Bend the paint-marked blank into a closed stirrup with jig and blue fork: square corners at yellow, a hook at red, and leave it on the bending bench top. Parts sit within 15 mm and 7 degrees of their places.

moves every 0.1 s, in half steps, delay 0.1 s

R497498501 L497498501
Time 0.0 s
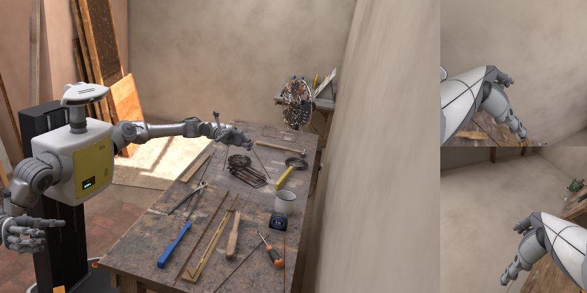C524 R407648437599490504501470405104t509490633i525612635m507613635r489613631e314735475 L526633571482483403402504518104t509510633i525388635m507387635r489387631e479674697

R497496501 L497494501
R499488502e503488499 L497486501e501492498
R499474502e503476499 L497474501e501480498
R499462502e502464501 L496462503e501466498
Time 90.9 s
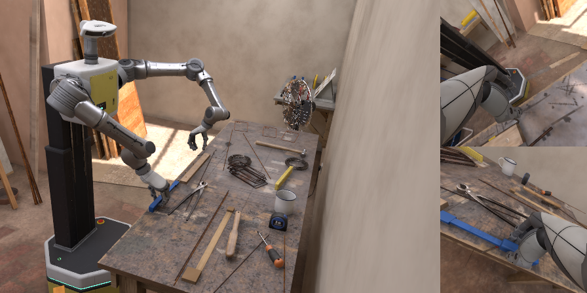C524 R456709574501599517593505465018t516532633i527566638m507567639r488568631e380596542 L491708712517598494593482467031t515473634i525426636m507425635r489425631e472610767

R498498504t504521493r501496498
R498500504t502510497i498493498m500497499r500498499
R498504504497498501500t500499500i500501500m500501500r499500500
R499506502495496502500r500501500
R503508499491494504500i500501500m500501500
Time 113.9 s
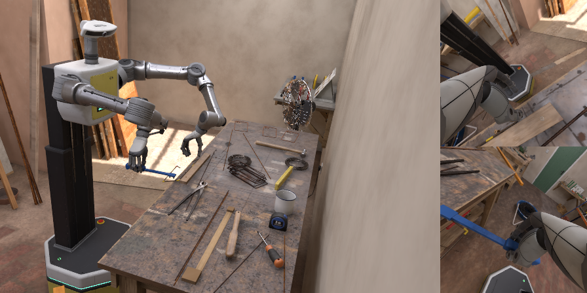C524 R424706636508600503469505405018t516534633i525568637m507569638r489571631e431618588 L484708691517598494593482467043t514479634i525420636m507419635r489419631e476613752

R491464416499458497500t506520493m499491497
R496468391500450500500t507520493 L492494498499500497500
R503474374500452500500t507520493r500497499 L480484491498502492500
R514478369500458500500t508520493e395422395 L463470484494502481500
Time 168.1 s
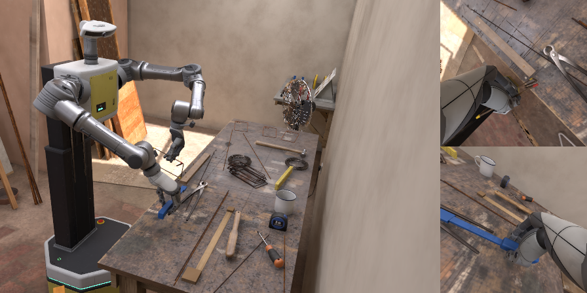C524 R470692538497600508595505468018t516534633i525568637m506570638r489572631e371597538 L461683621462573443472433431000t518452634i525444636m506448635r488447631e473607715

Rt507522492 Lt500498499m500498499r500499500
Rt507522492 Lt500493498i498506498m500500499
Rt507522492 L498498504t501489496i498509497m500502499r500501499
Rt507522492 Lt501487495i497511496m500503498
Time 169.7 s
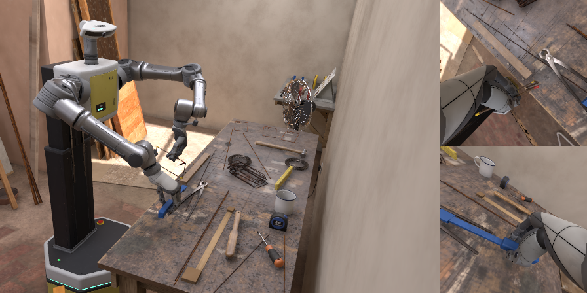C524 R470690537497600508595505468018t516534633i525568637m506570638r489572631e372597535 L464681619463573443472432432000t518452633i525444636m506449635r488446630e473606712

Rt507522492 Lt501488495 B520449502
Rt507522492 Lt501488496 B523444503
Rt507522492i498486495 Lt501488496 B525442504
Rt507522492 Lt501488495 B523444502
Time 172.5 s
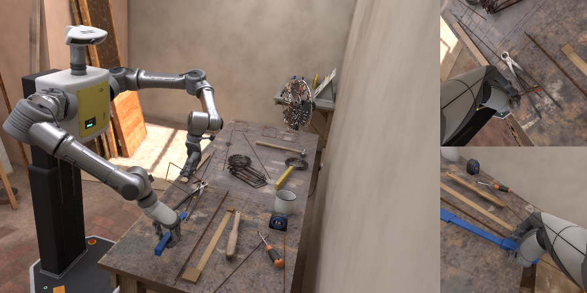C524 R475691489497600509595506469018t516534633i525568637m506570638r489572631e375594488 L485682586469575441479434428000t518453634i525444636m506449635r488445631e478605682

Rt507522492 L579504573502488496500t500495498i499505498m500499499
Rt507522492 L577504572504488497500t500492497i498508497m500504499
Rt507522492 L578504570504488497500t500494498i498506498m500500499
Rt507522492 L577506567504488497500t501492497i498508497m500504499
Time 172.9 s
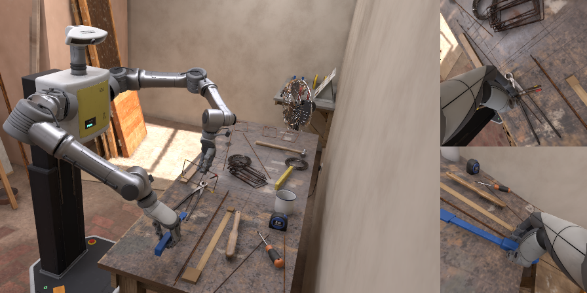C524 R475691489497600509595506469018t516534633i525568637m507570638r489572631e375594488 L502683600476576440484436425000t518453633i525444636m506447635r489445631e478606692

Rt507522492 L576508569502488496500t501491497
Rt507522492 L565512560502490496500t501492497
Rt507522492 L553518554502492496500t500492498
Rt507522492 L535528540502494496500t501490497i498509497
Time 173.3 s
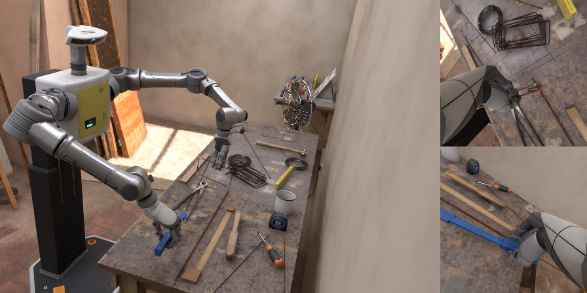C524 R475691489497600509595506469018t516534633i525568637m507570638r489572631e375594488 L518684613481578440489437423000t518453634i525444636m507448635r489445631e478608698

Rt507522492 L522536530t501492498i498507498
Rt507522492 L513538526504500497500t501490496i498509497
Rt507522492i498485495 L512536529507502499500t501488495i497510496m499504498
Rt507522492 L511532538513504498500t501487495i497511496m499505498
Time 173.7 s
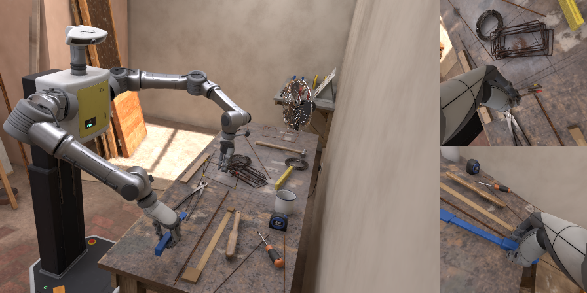C524 R475691489497600509595506469018t516534633i525568637m507570638r489572631e375594487 L524691619484579441490439422000t518453634i526444636m507448635r489445631e478612700

Rt507522492 L516528545518504496500t501487495
Rt507522492 L519526549522506494500t500499500i499503499m500497500r499499500
Rt506522492 L521528550526510494500t501487495i497510496m500504498r499501500
Rt506522492 L517534548528510495500t500499500i499502499m500497500r500499500
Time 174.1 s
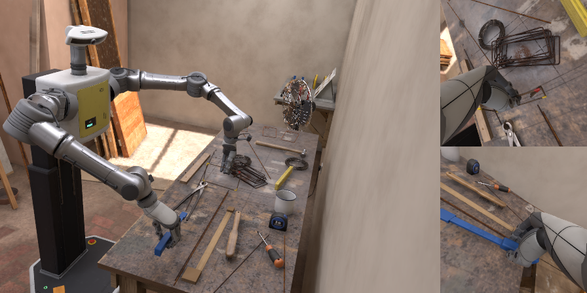C524 R475691489497600509595506469018t516534633i524568637m507570638r489572631e375594488 L528697628483585451486448416000t518453634i525444636m506449635r489445631e478613698

Rt506522492 L516536543526510494500t500497499i499504498m500499500
Rt506522492 L510538535523508495500t500496499r501500500
Rt506522492 L508534527522506494500t501491497i498508497m500501499r500501500
Rt506522492m500492498 L505530521518506496500t501489496i498509497m500502499
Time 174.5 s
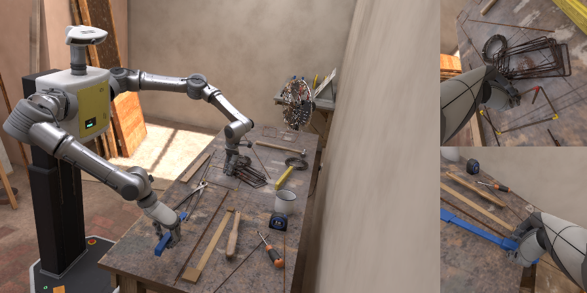C524 R475691489497600509595506469018t516534633i524568637m507570638r489572631e375594488 L532704636483593468478465409000t518453634i525443636m506447635r489444631e479615693

Rt506522492 L502522517514504496500t501491497i498508497
Rt506522492 L500516513509502496500t501492497m500501499
Rt506522492 L498510508506502497500t500493497
Rt506522492 L497506505t501492497
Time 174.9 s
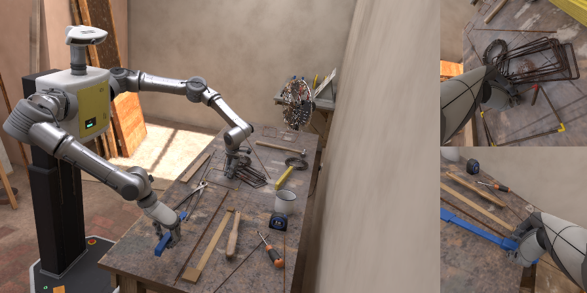C524 R475691489497600509595506469018t516534633i524568637m507570638r489572631e375594488 L533709640485596478475474407000t518452634i526443636m506447635r489444631e479617688

Rt506522492 Lt501488495i497510496m500502499r500501499
Rt506522492 Lt501486495i497511496m500503499r500502499
Rt506522492 Lt501486494r500501500
Rt506522492 Lt501489496i498510496m500502499
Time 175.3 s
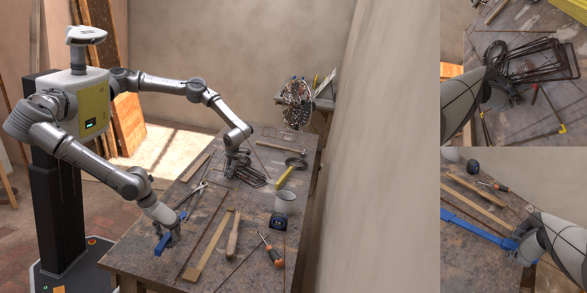C524 R475691489497600509595506469018t516534633i524568637m507570638r489572631e375594488 L533710640485597479474476406000t518451634i525443636m506447634r489445630e479617688

Rt506522492 Lt500496499i499507498m500500499r500499500
Rt506522492 Lt500498499i499506498m500499500
Rt506522492r499498500 L495502504t500498499i499505498
Rt506522492 L495504504t500497499i499505498
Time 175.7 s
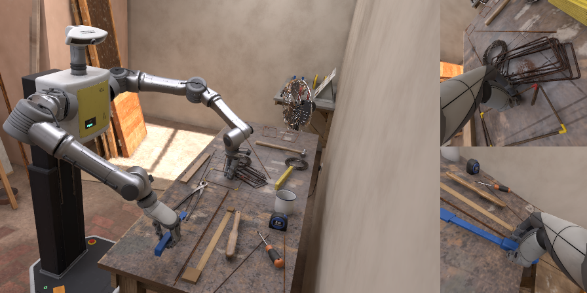C524 R475691489497600509595506469018t516534633i524568637m507570638r489572631e375594488 L533710640485597479474476406000t518452634i526443636m506447634r489444631e479617688

Rt506522492 Lt501491497i498508497m500502499
Rt506522492r500497499 L497502505t501488496i498509497
Rt506522492 Lt501488496
Rt506522492 Lt501490496
Rt506522492 Lt500493497i498507497
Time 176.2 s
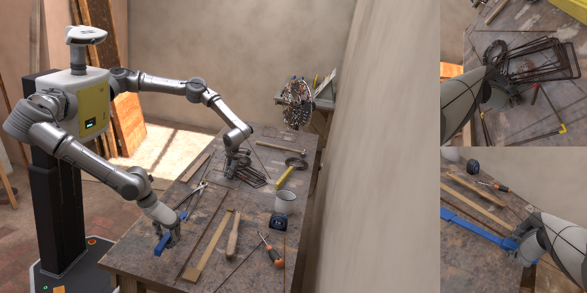C524 R475691489497600509595506469018t516534633i524568637m507570638r488571631e375594488 L533710640485597479474476406000t518452634i526444636m506447634r489444631e479617688

Rt506522492 Lt501497498i498504498m500499500
Rt506522492 Lt500500499i499502499r500499500
Rt506522492 Lt500499499
Rt506522492 Lm500499501
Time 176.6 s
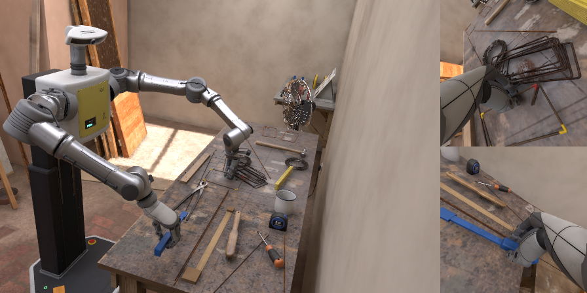C524 R475691489497600509595506469018t516534633i524568637m507570638r488571631e375594488 L533710640485597479474476406000t518453633i526444636m506447634r489444631e479617688

Rt506522492 Lt500503500i500498500m500495501r500497501
Rt506522492 Lt498511501i501491501m500488502r500492501
Rt506522492 Lt497516500i501487500m500489500r500486501
Rt506522492 Lt498513500i501485500m500487500
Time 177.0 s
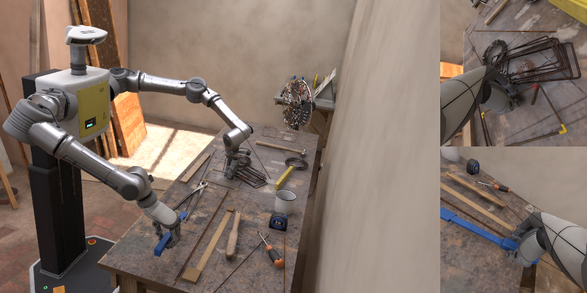C524 R475691489497600509595506469018t516534633i524568637m507570638r488571631e375594488 L533710640485597479474476406000t517457634i526442636m506442635r489439632e479617688

Rt506522492 Lt499507500i500486500m500489500r500493499
Rt506522492 Li500488500m500491500
R498498508t506522492 Li499490501m500495500r500500499
Rt506522492 Lt500499500i499493501r500501500
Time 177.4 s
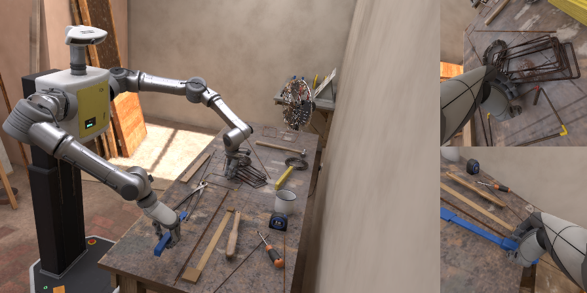C524 R475691489497600509595506469018t516534633i524568637m507570638r488571631e375594488 L533710640485597479474476406024t515470634i525431634m506429635r489428631e479617688

Rt506522492 L499500506i499494502m501498501
Rt506522492 L498496508m501499501
Rt506522492 L499484511i500495502m501500500
Rt506522492 L500472512m500501500e499498468
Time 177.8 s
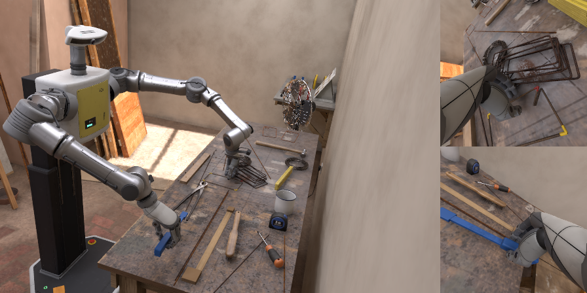C524 R475691489497600509595506469018t516534633i524568637m507570638r488571631e375594488 L533709640485597479474476406027t515469634i524427635m507426635r489429631e479617688

Rt506522492m499491497 L501458514i501503500m500502500e500488475
R495500509t506522492 L496448520497500501500i501505499m499503500e500482488
R496508511t506522492 L479446534493500501500i500505499
R497516519501502498500t506522492m500492497 L463444548488500500500i500503500
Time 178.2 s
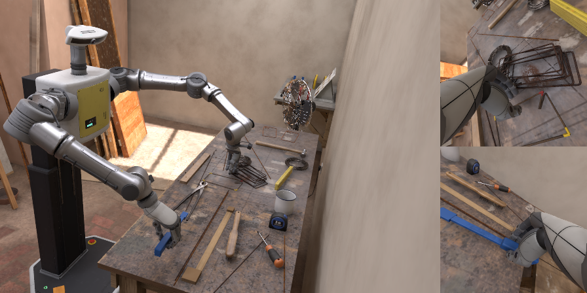C524 R475691489497600509595506469018t516534633i524568637m506570638r488571631e375594488 L534702642485597479474475407026t515469634i525427636m507428635r489429631e479611691

R497530526504504497500t506522492 L440446565485498503500
R498540529505506498500t506522492 L425446575482498504500
R498546529504506500500t506522492 L415446581479498505500
R498546529503506499500t506522492 L412446582477498505500
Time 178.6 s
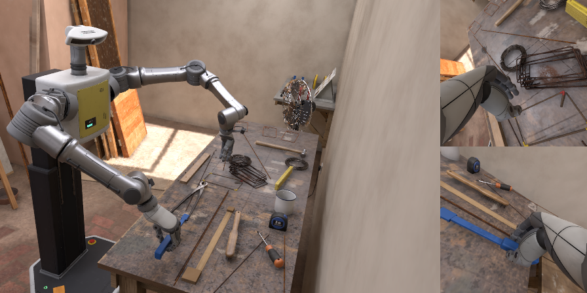C524 R475697492498599511594506467018t516534633i524568637m506570638r488571631e378596488 L523690653485594469475466409024t515469634i525430636m506429635r489429631e474600713

R497540526503504499500t506522492 L411446584477498505500
R496532520t506522492 L411446584477498505500e438472601
R495526513t506522492 L411446584477498504500
R494522511t506522492 L411446584477498504500
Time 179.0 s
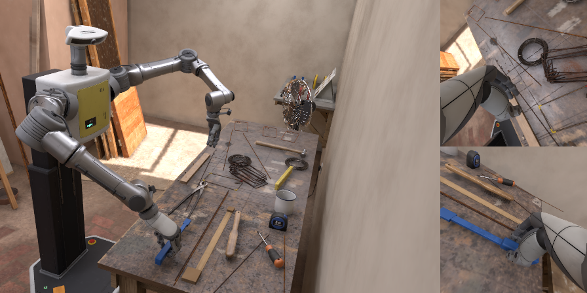C524 R475705496498599514593506465018t516534633i524568637m506570638r488571631e382599489 L505679668485588454477452416024t515469634i525430636m506429635r489429631e460592741

R495516509t506522492 L416450579479500505500
R497508510t506522492 L424454573481500506500
R497504510t506522492 L443466555485500506500
Rt506522492 L461478538488500505500
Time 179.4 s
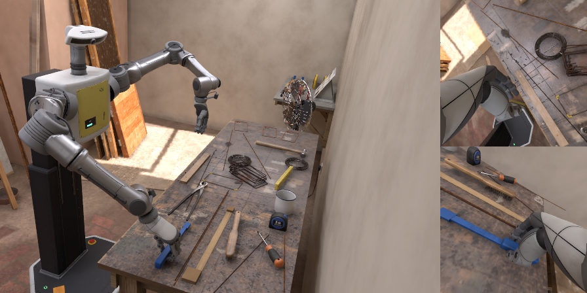C524 R475709496499599514593506465018t516534633i524568637m506570638r488571631e384602489 L488668682485580442478440423024t515469634i525430636m506429635r489429631e439588762

R495500509t506522492 L480492521
Rt506522492
Rt506522492 L497502505
hold
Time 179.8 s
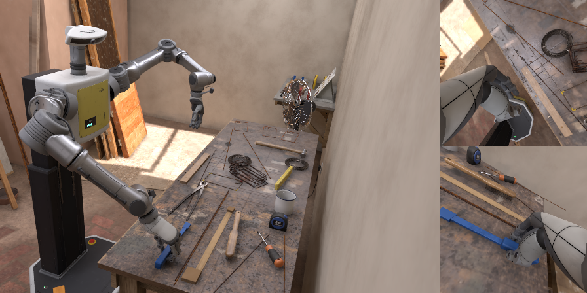C524 R475709496499599514593506465018t516534633i524568637m506570638r488571631e384602489 L483665687483577438480436426024t515469634i525430636m506429635r489429631e431588767

hold
hold
R494500511t503511497i499493498m500496499r500499500
Rt500499500i500499500m500499500r500499500
Ri500501500m500501500r500501500
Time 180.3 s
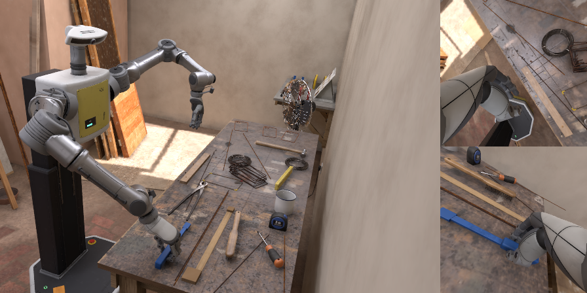C524 R475709496499599514593506465019t516534633i524569637m506570638r488571631e384602489 L483665687483577438480436426024t515469634i525430636m506429635r489429631e431588767

hold
Rt500501500i500501500m500502500r500502500
Rt500500499i500501500m500502500r500502500
Rt499496499i500505499m500506499r500505500
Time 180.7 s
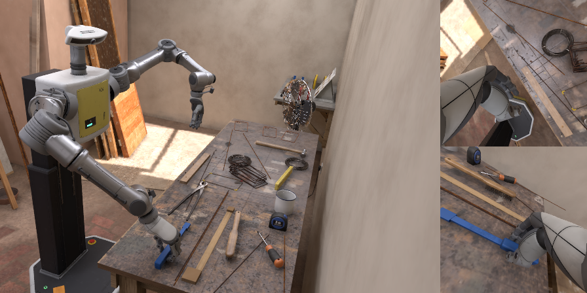C524 R475709496499599514593506465023t515531634i524570637m506571638r488572631e384602489 L483665687483577438480436426024t515469634i525430636m506429635r489429631e431588767

Rt499491500i500508499m500510498r500508500
Rt498488501i500509499m500509498r500510500
Rt499492501r501508500
Rt499497500m500501499r501503500
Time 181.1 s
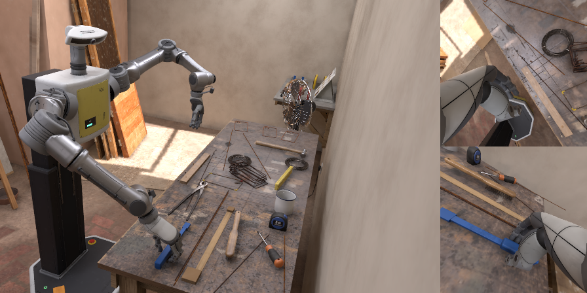C524 R475709496499599514593506465039t514523634i524578636m506580636r488581631e384602489 L483665687483577438480436426024t515469634i525430636m506429635r489429631e431588767

Rt500501500
R495498509m500499500r500498500
R495496509r500498500
R495488509r500497500
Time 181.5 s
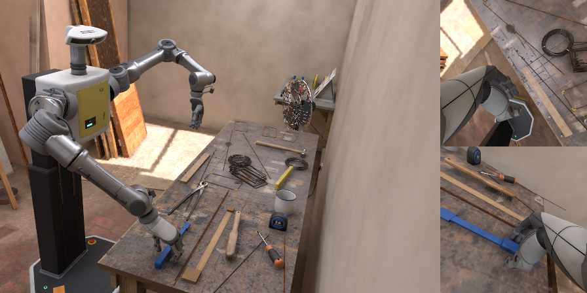C524 R475709496499599514593506465043t514521634i524580636m506581636r489583631e384602489 L483665687483577438480436426024t515469634i525430636m506429635r489429631e431588767

R497478510r500498500
R497466510
R495454509
R488442505
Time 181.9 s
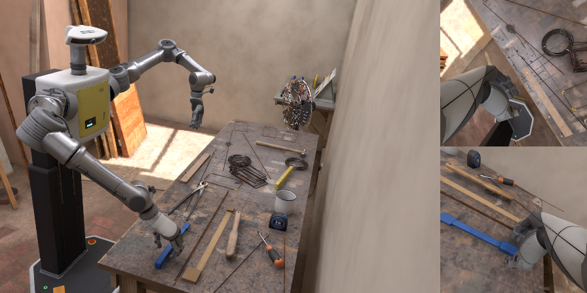C524 R475704496499599514593506465043t514521634i524580636m506581636r489581631e382600489 L483665687483577438480436426024t515469634i525430636m506429635r489429631e431588767

R478436502e476488494
R466428495
R452422492500502500500
R440416488
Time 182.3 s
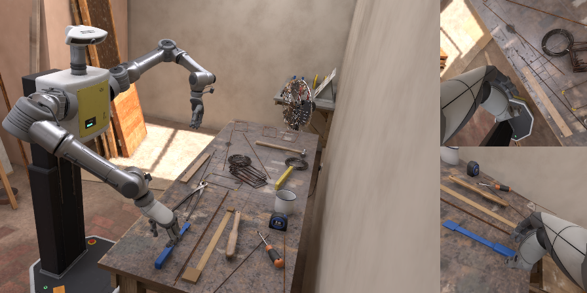C524 R471691494499599513593506465043t514521634i524580636m506581636r489581631e375593488 L483665687483576438480436426024t515469634i525430636m506429635r489429631e431588767

R430414482500500500500
R428420481
R436430483
R451446489
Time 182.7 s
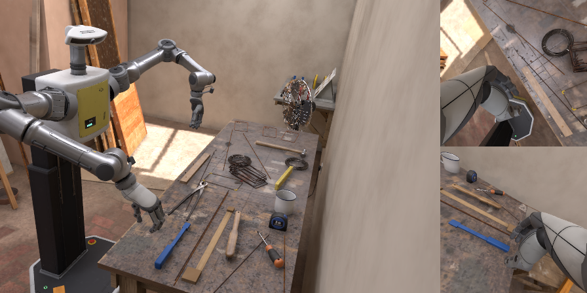C524 R458674489500599513593504464043t514521634i524580636m506581636r489581631e355588485 L483664687483576438480436426024t515469634i525430636m506429635r489429631e431588767

R466462495
R479478500
R489490503
hold
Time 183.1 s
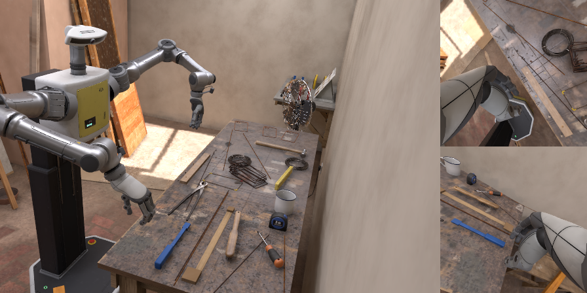C524 R452667487500599513593505464043t514521634i524580636m506581636r489581631e345586486 L483665687483577438480436426024t515469634i525430636m506429635r489429631e431588767

hold
hold
hold
hold
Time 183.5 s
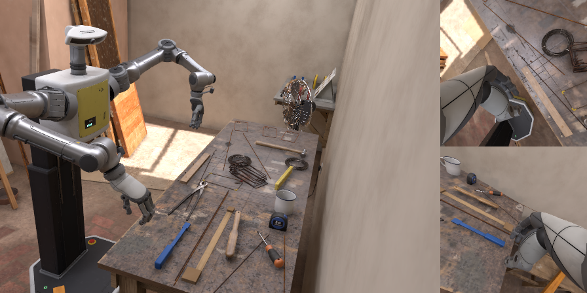C524 R452667487499599513593505464043t514521634i524580636m506581636r489581631e344586486 L483665687483577438480436426024t515469634i525430636m506429635r489429631e431588767

hold
hold
hold
hold
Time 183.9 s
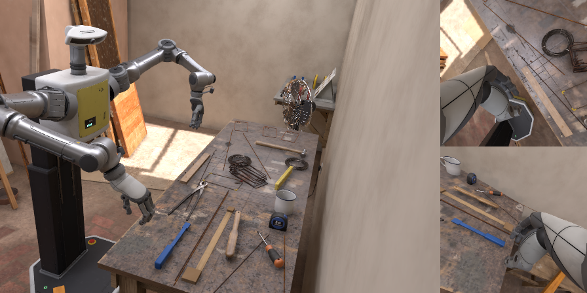C524 R452667487499599513593505464043t514521634i524580636m506581636r489581631e344586486 L483665687483577438480436426024t515469634i525430636m506429635r489429631e431588767

done
